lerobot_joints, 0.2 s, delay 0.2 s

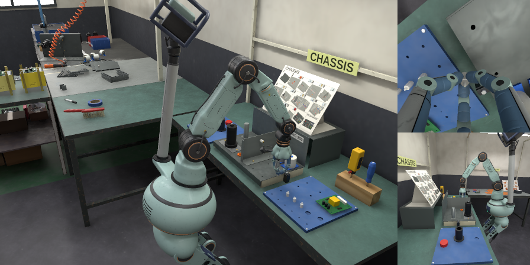R joints 13 19 119 4 34 -46, 385 -89 75, -1 1 -100, 87 50 0, 5, tips 0 -9 146, 10 6 146, -9 6 146. Torso joints 251. Base. Camera -565 -1111 961, 40 80 -45, 90 -45 0
{"j1.pos": 12.5, "j2.pos": 18.7, "j3.pos": 119.3, "j4.pos": 3.9, "j5.pos": 33.7, "j6.pos": -45.6, "grip.pos": 4, "thumb_x.pos": 0.0, "thumb_y.pos": -9.2, "thumb_z.pos": 145.8, "index_x.pos": 10.0, "index_y.pos": 6.4, "index_z.pos": 145.8, "middle_x.pos": -9.4, "middle_y.pos": 5.8, "middle_z.pos": 146.4, "t1.pos": 250.5, "forward.pos": 0.0, "left.pos": 0.0, "turn_left.pos": 0.0}

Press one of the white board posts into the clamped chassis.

{"j1.pos": 0.4, "j2.pos": 18.7, "j3.pos": 114.7, "j4.pos": 0.7, "j5.pos": 37.9, "j6.pos": -31.5, "grip.pos": 30, "thumb_x.pos": 0.0, "thumb_y.pos": 23.8, "thumb_z.pos": 119.8, "index_x.pos": -28.0, "index_y.pos": -16.6, "index_z.pos": 105.8, "middle_x.pos": 30.6, "middle_y.pos": -18.3, "middle_z.pos": 103.3, "t1.pos": 250.5, "forward.pos": 0.0, "left.pos": -0.1, "turn_left.pos": 0.0}
